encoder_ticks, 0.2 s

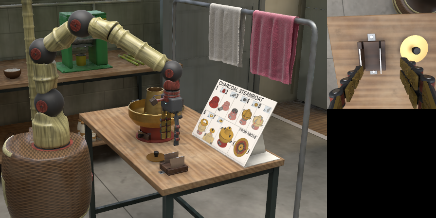R joints 34 -3 49 73 1 62 -47, 494 -310 913, 0 1 -100, -21 98 1, 72. Torso joints 76. Base. Camera -21 -2004 1620, 26 91 -31, 96 -27 0
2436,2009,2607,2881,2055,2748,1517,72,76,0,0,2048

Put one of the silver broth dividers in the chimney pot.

2437,2008,2608,2882,2056,2745,1515,37,76,0,0,2048
